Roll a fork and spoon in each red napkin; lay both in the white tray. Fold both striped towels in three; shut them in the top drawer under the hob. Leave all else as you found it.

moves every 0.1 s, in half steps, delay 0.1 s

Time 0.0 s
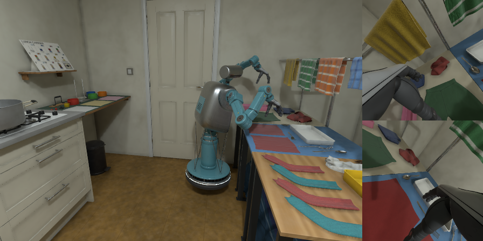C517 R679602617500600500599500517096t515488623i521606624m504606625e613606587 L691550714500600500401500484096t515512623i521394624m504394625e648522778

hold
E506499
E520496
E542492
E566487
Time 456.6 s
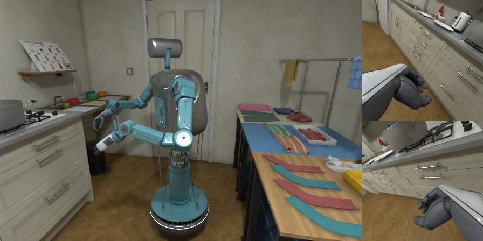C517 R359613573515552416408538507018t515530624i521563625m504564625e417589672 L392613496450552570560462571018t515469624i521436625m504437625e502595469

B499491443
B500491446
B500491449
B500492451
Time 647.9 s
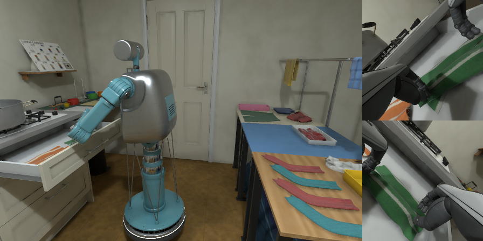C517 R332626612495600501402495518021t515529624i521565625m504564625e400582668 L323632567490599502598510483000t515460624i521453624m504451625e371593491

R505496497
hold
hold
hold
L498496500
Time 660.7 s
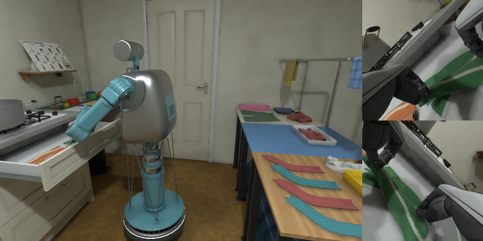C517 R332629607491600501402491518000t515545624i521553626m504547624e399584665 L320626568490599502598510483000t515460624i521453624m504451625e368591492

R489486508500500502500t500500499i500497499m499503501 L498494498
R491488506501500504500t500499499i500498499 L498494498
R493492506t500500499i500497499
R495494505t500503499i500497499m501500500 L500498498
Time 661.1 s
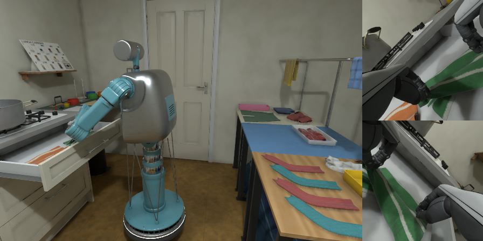C517 R330626609490599502402490518000t515543624i521552626m503549625e399583666 L320625567490599502598510483000t515460624i521453624m504451625e368590491

hold
hold
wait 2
R502502498t501501499i500499499m500500499 L500502502
R505502497t500494500i500506500m500507500
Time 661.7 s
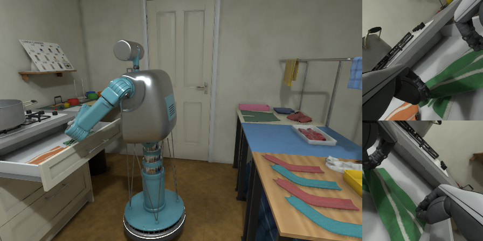C517 R329625610489599502402489518000t514543624i522552626m504550625e399582666 L319624567490599502598510483000t515460624i521453624m504451625e368590491

R509504496t500486500i500515501m500510500 L502504502
R513504495t500484501i500514501m500513501 L504506501
R513504495500500498500i500510500m500511501 L505508503
R513504495t500494500m500507500 L503508504
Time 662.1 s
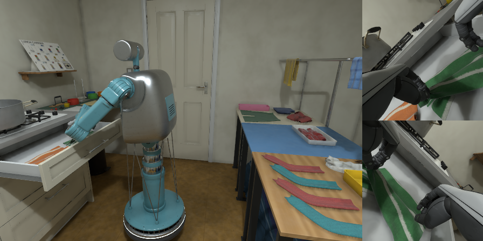C517 R331626609489599502402489518014t514532624i522563626m504559625e399583666 L320625567490599502598510483000t515460624i521453624m504451625e368590492

R513504495 L502508502
R513504495 L504508501
R513504495t501501501i499499500 L505506503
R513504495500500498500 L503506504
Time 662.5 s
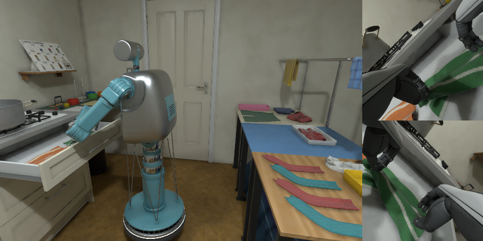C517 R334627608490599501402490518025t515527624i522567626m504566625e400584666 L321627568490599502598510483000t515460624i521453624m504451625e369591492

R509502496 L502506502
R507502496 L502504502
hold
hold
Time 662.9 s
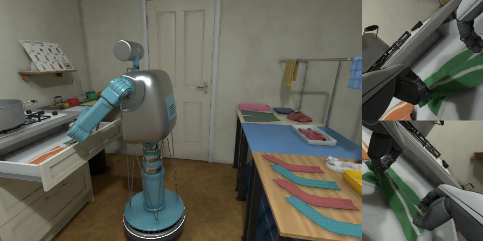C517 R336627607491600501402491518024t515528625i521566626m504566625e401585666 L321628568490599502598510483000t515460624i521453624m504451625e369592492

hold
R500500500500502500500
hold
R502502500500504500500 L500498500
R502502500500506500500 L498496500
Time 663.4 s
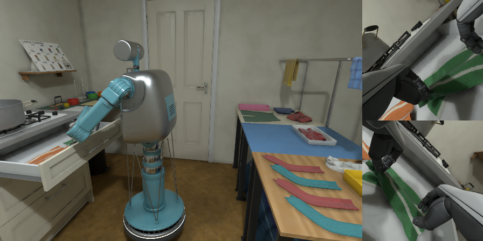C517 R336627607491600501402491518023t515528625i521566626m504566625e401585666 L321628568490599502598510483000t515460624i521453624m504451625e369592492

R502504500502506500500 L498496500
R502504500502506500500 L498496500
R502506500500508502500
R502508500500508502500 L500496500
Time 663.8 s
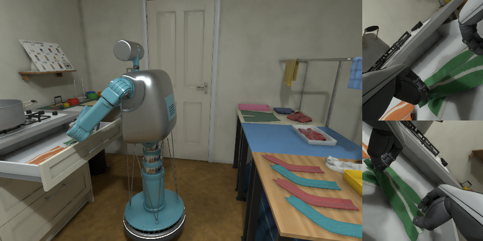C517 R336628607491600502403491522023t515528625i521566626m504566625e401586664 L321627568490599502598510483000t515460624i521453624m504451625e369591492

R502508500500508500500e497502495 L500496500
R502510500500506500500 L498496500
R502510500500506500500 L498496500
R502512500500508500500 L498496500
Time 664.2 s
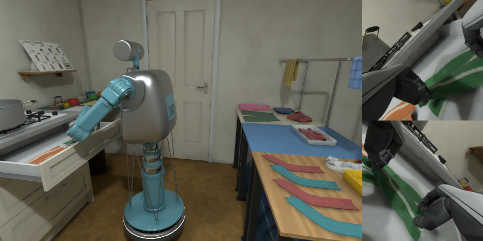C517 R337630607490599503404490528023t515528625i521566626m504566625e401587663 L321626568490599502598510483000t515460624i521453624m504451625e369591492

R500512500500508502500 L500496500
R500512498500506502500 L500496500
R500512498500506500500 L498496500
R500516500 L498496500
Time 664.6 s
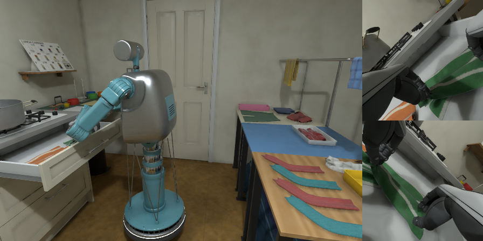C517 R337632607490599504406489533023t515528625i521566626m504566625e401589661 L321626568490599502598510483000t515460624i521453624m504451625e369591493

R500518502 L498496500
R502520500 L500496500e493492497
R500518500 L500496500e493492497
R500516500
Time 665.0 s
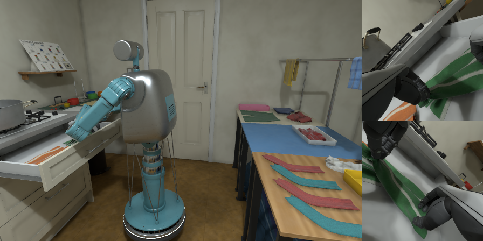C517 R337636607490599504407489534023t515528625i521566626m504566625e402590660 L320625569490599502598510483000t515460624i521453624m504451625e368590493

R500512500 L500498500
R500514500t500499499 L498498500
R500514500500500500500i500501499
L498500500
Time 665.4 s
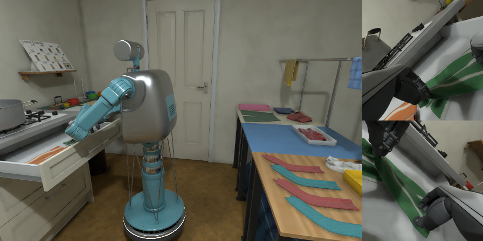C517 R337637606490599504407489534023t515528624i521566626m504566625e402590660 L320624568490599502598510483000t515460624i521453624m504451625e367590492

hold
Rt501498501
Rt501503500i500497500m500499500
Rt502510498i500493499m500496499
Rt502517496i500488497m500494498
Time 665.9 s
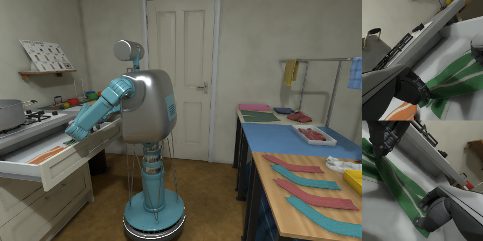C517 R337638606490599503407489534023t514528623i521566625m504566625e402591660 L320624569490599502598510483000t515460624i521453624m504451625e367590492

R500510502t502516495i500489497m500494498
Rt501512496i500491497m500495498
Ri500493498m500496499
Rt500507498m500496499
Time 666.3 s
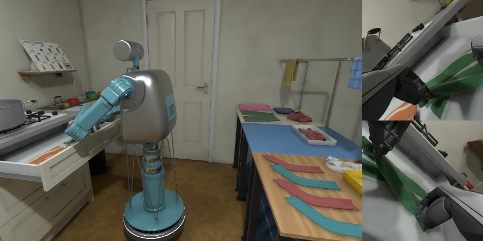C517 R337638606489599504407489534002t517542620i521558623m504560623e402591660 L320624569490599502598510483000t515460624i521453624m504451625e367590492

Ri499492498
Rt500509497m500496499
Ri499491497m500495499
Rt501510497
Ri500490497
Rm500495499
Rt501511496
Ri499489496
Rm501495498
hold
Ri500488496
Rt501512495m500495498
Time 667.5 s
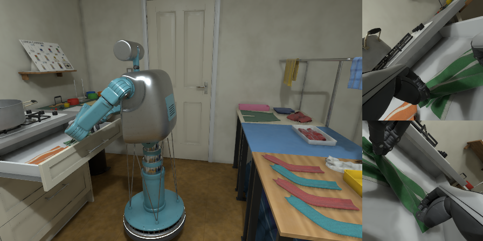C517 R337638606489599504407488534001t517541622i521557625m505557624e402591660 L320624569490599502598510483000t515460624i521453624m504451625e367590492

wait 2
R502504502
R502500502t500513495
R500494502m500495498 L498498498
R498486502
R494482501500498500500m500495498 L498498498
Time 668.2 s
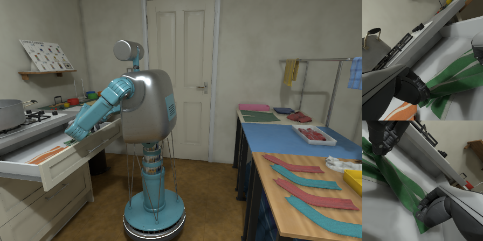C517 R337637607490599504407489534001t517541622i522557625m504556624e402591660 L320624568490599502598510483000t515460624i521453624m504451625e367590492

R493480504500496500500t500514495i499488495 L498498498
R491480506500494500500 L498496498
R491482506500492500500m501495498e493484514
R491484504500492500500e493482514 L498498498
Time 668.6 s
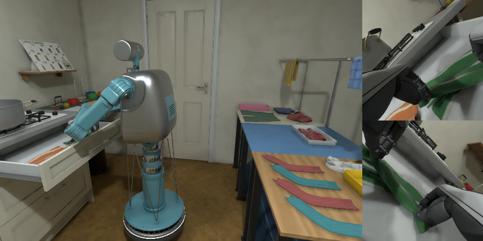C517 R335633607490599503406489532000t517541622i522557625m504556624e401589662 L320623568490599502598510483000t515460624i521453624m504451625e367589492

R489484504500492500500 L498498498
R489486506500492500500i499487495m500494497 L498498498
R487484507500492500500 L498498498
R487484505500492500500 L498498498
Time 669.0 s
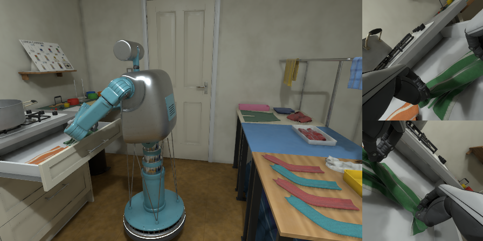C517 R333630609489599503404489526000t517541622i522557625m505556625e400586664 L319623568490599502598510483000t515460624i521453624m504451625e367589492

R487482505500494500500i498487495 L500498498
R487482505500494500500t500515494m500494498 L500496498
R485482505500494500500 L498496498
R487484505500496500500
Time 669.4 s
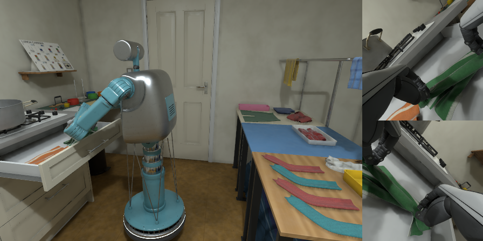C517 R330626610489599502403489521000t517541623i521557625m504555624e399583666 L319622568490599502598510483000t515460624i521453624m504451625e367589492

R488486502500496500500 L498498498
R490490502500496500500i499486495
R492492502
hold
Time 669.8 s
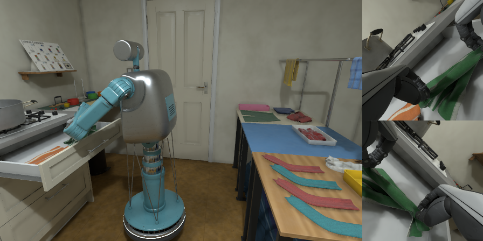C517 R328623610489599502402489518000t517541623i521557625m504555625e398581666 L318622567490599502598510483000t515460624i521453624m504451625e366588492

Rm500494497
hold
Rt501516493
hold
R504502499 L502502500
R508504498 L504506499
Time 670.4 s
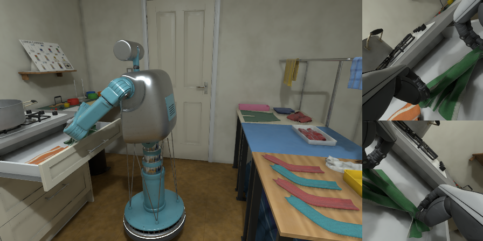C517 R327623610489599502402489518000t516541623i520556625m504554625e398581666 L319622567490599502598510483000t515460624i521453624m504451625e366588492

R516506499 L506510499
R522508495 L510516498
R523510495 L512518499
R525512493 L512518499
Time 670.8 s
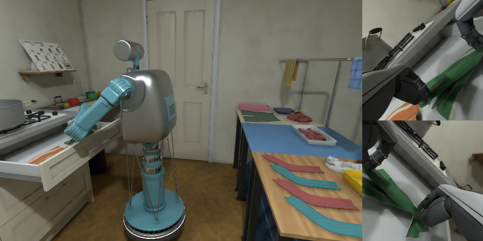C517 R330624610489599502402489518000t516541623i520556625m504554625e399582667 L320624567490599502598510483000t515460624i521453624m504451625e368589491

R523514493 L514518499
R523516493 L514518499
R520514496t501516494 L512516499
R516512497e505502503 L510512500
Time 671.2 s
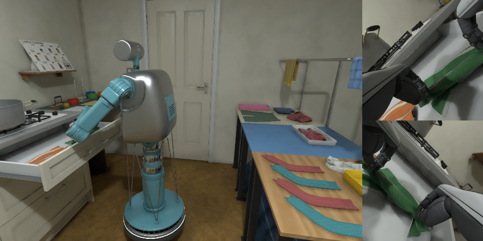C517 R335627608489599502402489518000t516541623i520556625m504554624e402584667 L323628567490599502598510483000t515460624i521453624m504451625e370591490

R509508496 L506508499
Rt501517493i500486494
hold
hold
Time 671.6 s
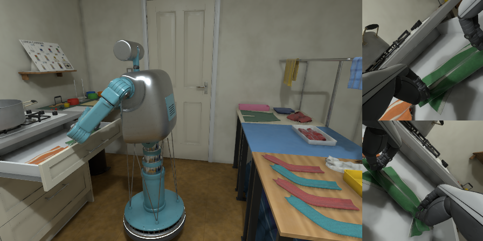C517 R338629608489599502402489518000t517541623i521557625m503554625e402585667 L324629567490599502598510483000t515460624i521453624m504451625e371592490

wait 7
R500506500 L502506500
R500514500 L504512501
R500516500 L504514501
R500516500 L504514501
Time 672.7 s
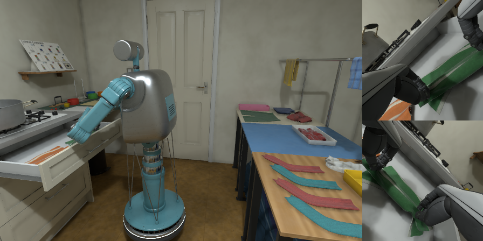C517 R338630608489599502402489518000t517541623i521557625m503555625e403585667 L324631567490599502598510483000t515460624i521453624m504451625e371593490

R500516500 L504516499
R502516498 L504514499
L502508500
R500504500
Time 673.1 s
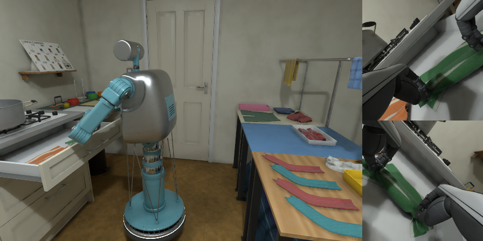C517 R338633608489599502402489518000t517541623i521557625m503554625e403587666 L325633567490599502598510483000t515460624i521453624m504451625e372594490

hold
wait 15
R502506500 L504508499
R504512499 L506514499
R506516499 L506518499
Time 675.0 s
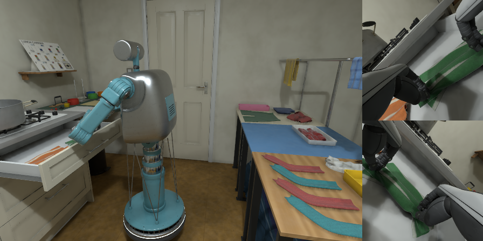C517 R338634608489599502402489518000t517541623i521557625m503554625e404587666 L325634567490599502598510483000t515460624i521452624m504451625e373594490

R506514499 L506516499
R504510499 L504512499
hold
hold
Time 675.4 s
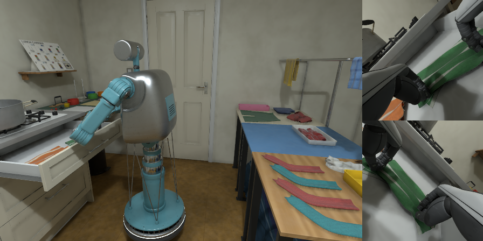C517 R339637607489599502402489518000t517541623i521557625m503555625e405588666 L326637567490599502598511483000t515460624i521453624m504450625e374595490

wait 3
R500502500t500514494i499488495m501496498 L502504498t502483493i499509496m500505497
R502502500t499502498i500498498m501504499 Lt501496497i500497500m500495499
Rt499488501i500509500m500513501 Lt500511500i501484502m500487500
R502502500t498483502i500513500m500515501 L502504498t500516501i501481501m501482501
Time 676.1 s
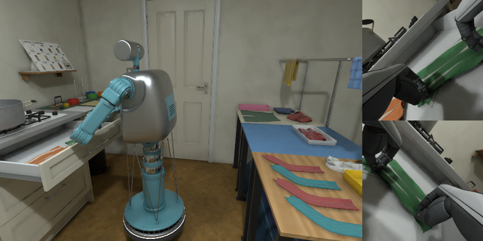C517 R339637607489599502402489518001t517541622i521557625m504557624e405588666 L327637567490599502598510483000t515460623i521450625m504448625e374595490

Rt498481502i500515501m500513501 Lt500517502i500481501m500483501
Rt499489501i500508500 Lt500515501i500483499m500490500
Rt500496500i500502500m500502500 Lt500512501i500494500m500496500
Lt500511500i500499500
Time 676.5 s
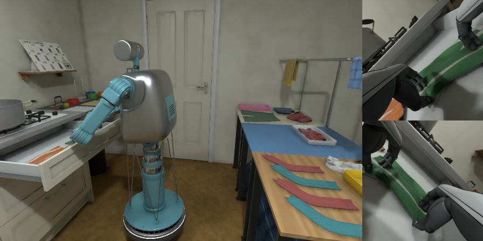C517 R339637607489599502402489518033t515523624i521571625m504571625e405588666 L327637567490599502598510483028t515473624i521429625m504430625e374595490

Li500503500
Rt500501500 Lm500501500
R500500500 Lt500504501i500501500
Lt501494500i500504499m500503499
Lt501486498i500508498m500504498
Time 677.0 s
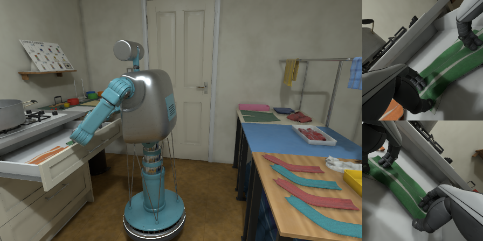C517 R339637607489599502402489518032t515523624i521570625m504571625e405588666 L327637567490599502598510483033t515478623i521430625m504431625e374595490

Lt502480496i499511497m500506498
Lt501485497
Lt500495499i500503500m500503500
Lt499503501i500499501
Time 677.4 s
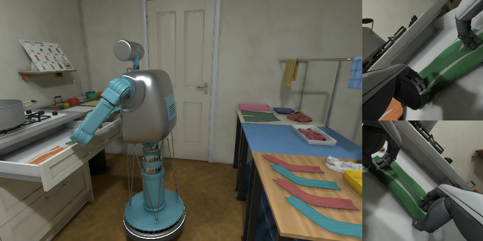C517 R339637607489599502402489518032t515523624i521570625m504571625e405588666 L327638566490599502598510483008t516462621i520440623m504436623e374595490

Lt499506502i500497502m500501501
Lt499506502
Lt500505502
hold
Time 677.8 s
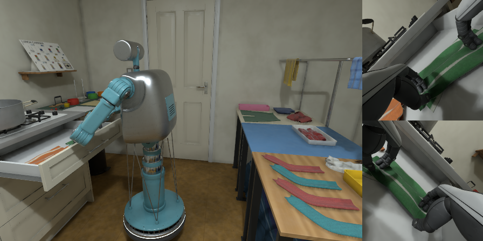C517 R339637607489599502402489518032t515523624i521570625m504571625e405588666 L327637566490599502598510483013t515466623i520438624m504437624e374595490

Li501499501
Lt500503501m500500501
R500498500 L500500500t500504501
R500490500 L500492500t500503501
R500478500 L500480500
R500468500 L500466500m500501500e485488499
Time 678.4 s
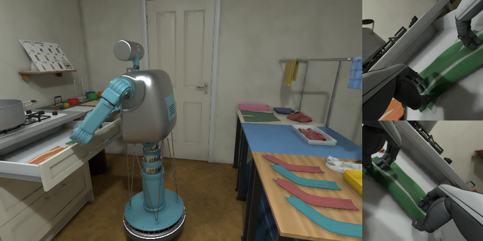C517 R339636607489599502402489518032t515523624i521570625m504571625e405588666 L327636567490599502598510483016t515469624i521437625m504437625e374595490

R500462502e488482509 L500460500t500505501i500495500m500495500
R500460502 L500458498t500507500i500493500m500493500
R499460506 L496458493t500506500
R498462511 L495462487
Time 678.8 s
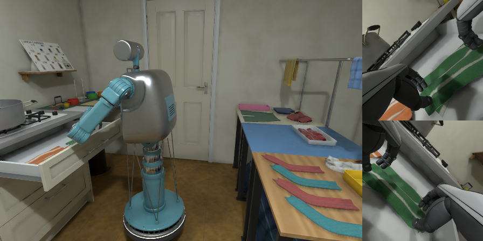C517 R339628607489599502402489518032t515523624i521570625m504571625e403585668 L327628566490599502598510483026t515474624i521432625m504433625e371592489

R497464513 L492466483
R496472511 L493474485
R498482509 L496482491
R499492506 L499492494
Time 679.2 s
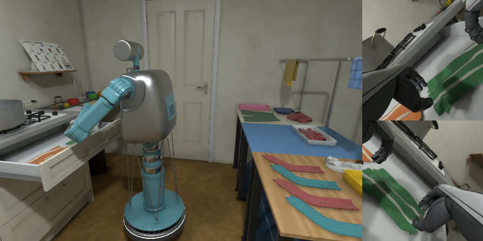C517 R339621610489599502402489518032t515523624i521570625m504571625e402582670 L325621563490599502598510483030t515476624i521430625m504431625e370590487

L500498498
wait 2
R498502500t500495500i500505500m500504500 L498502502t500505500i500496500m500495500
R495502505t500490500i500510500m500510500 L497504505500500502500t500510500i500490500m500490500
R492502510500500502500t500485500i500515500m500515500 L495506507t500515500i500485500m500485500
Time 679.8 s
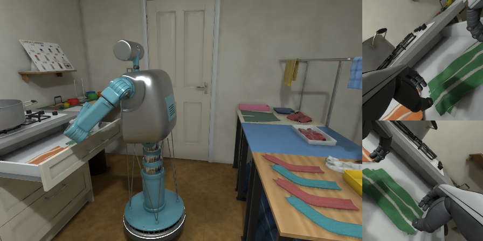C517 R339620611489599502402489518032t515523624i521570625m504571625e402582670 L325621563490599502598510483030t515476624i521430625m504431625e369590487

R489504515t500482500i500517500m500517500 L496508509500500502500t500518500i500483500m500483500
R489506515501500504500t500481500i500518500m500518500 L494510509501500504500t500519500i500482500m500482500
R487508515t500486500i500514500m500514500 L492512510501500504500t500515500i500486500m500485500
R487510517501500504500 L494512509501500504500
